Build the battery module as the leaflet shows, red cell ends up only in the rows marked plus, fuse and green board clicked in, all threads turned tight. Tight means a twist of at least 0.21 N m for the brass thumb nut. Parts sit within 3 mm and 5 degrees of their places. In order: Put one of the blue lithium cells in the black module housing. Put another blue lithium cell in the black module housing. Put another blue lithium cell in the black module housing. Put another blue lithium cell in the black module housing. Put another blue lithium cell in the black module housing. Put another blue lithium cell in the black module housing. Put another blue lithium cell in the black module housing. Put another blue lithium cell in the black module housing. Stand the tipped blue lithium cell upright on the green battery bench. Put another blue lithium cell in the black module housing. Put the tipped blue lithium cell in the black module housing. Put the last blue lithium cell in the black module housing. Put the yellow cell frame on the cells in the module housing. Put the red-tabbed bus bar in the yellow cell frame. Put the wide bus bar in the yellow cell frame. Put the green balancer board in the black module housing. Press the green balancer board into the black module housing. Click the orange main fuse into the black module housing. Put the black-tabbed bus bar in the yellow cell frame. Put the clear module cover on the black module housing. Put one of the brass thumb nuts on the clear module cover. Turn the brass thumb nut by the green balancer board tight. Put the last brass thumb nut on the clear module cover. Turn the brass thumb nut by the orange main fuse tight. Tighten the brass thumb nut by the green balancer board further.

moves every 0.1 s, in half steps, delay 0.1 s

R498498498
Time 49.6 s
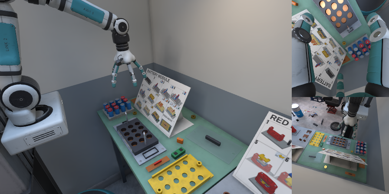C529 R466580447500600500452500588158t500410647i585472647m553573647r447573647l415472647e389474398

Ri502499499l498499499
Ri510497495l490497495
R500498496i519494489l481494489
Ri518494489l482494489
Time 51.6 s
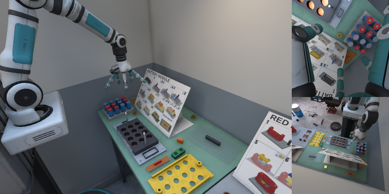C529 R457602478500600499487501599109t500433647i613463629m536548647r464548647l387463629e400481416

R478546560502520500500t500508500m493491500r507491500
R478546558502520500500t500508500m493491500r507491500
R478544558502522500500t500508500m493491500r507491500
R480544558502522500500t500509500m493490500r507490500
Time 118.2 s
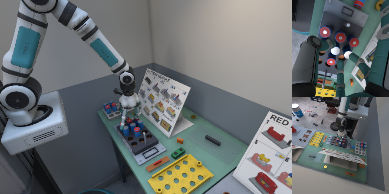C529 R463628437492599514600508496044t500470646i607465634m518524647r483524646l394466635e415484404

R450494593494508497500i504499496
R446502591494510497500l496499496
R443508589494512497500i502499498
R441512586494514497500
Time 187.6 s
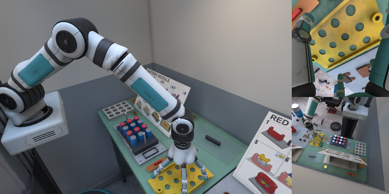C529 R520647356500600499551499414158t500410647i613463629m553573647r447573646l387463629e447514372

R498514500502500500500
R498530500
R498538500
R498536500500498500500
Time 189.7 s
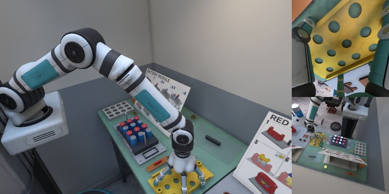C529 R520657356500600500551501414149t500417648i607465634m548567648r453567647l394465635e450521371

R474428534500480500500i494502504m487479503l506502504
R465422551502468502500i494502504l506502504
R457426564502460502500t500528503i493502504l505502503
R451434569500456502500i493502504m488479503r512478503l505502503
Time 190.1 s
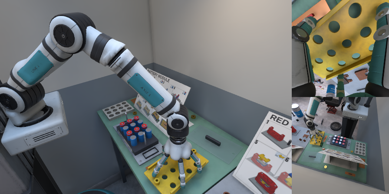C529 R515641364500600500566500425149t500417647i599468640m547567648r453567647l402468641e442505377

R448438573500454502500i494502504l504501502
R448442575502452502500i495502503l504501502
R446448577502450502500
R442458578502448500500i499500500m489479503r512478503l504501502
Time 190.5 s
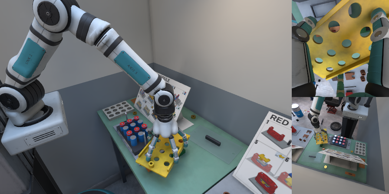C529 R506630378499600500586500448148t500417647i592470644m547567648r453566647l406469643e433496383

R439468582502448500500
R437478584502448502500i499500500l503501501
R437488584500446502500
R435496582500446500500
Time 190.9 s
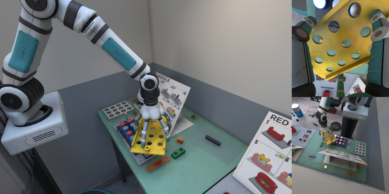C529 R491623398499600500600501490148t500416647i590470645m547567648r452566647l410471645e421486393

R435500582500446500500i499501500m490478503r511478503
R435502582502446500500
R437504580502448500500
R447506567500456500500
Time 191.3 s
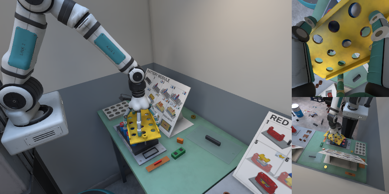C529 R478624416500600499595500531148t500416647i589471645m548566648r453566647l411471645e414483400

R459506550500466500500
R475504530502480502500m490478503r510477503
R489500511502492502500
hold
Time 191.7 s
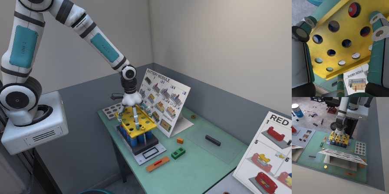C529 R471626426500600499586501551148t500416647i589471645m548566648r452566647l411471645e412483403

hold
hold
hold
R500498496
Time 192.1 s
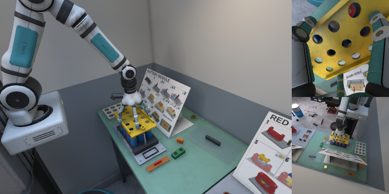C529 R471626426500600499586501551148t500416647i589471645m548566648r452566647l411471645e412483403

Rm491478503r509477503
hold
hold
R500498496
R500500496
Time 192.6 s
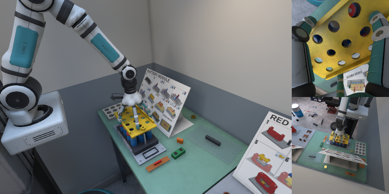C529 R471626426500600499586501551149t500416647i589471645m548566648r452566647l411471645e413483403

R500504496
R498506498m492477503r509477503
R498508498
R498508498
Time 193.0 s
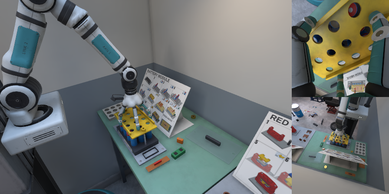C529 R471628426500600499586501551149t500416647i589471645m548566648r452566647l411471645e414484404

R498508498
R498508498
R498510498m492477503r508477502
R500510498
